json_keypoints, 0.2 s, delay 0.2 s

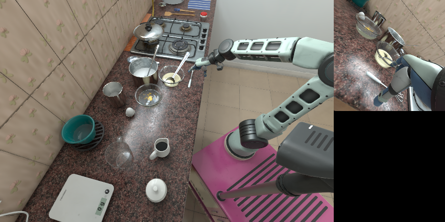R 704 -1 97, 9 8 -99, 70 70 12, 61, tips 12 -11 103, 13 89 104, 5 36 63, -8 33 56, -18 33 50. Camera 219 500 742, 46 -27 -85, -52 -86 -1
{"arm": {"points": [692.6, -10.4, 215.7, 675.6, -29.0, 91.7, 732.4, 27.4, 101.7], "thumb": [12.4, -10.6, 103.2], "index": [13.1, 89.0, 103.8], "middle": [5.1, 36.3, 62.8], "ring": [-8.1, 33.4, 55.7], "little": [-18.2, 32.9, 50.2]}}

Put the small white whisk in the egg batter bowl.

{"arm": {"points": [696.8, -8.1, 204.0, 687.4, -19.1, 81.2, 729.0, 22.2, 88.6], "thumb": [12.5, 3.4, 97.5], "index": [12.5, 70.5, 92.9], "middle": [5.1, 36.1, 62.8], "ring": [-8.3, 33.3, 56.2], "little": [-17.6, 32.5, 50.7]}}
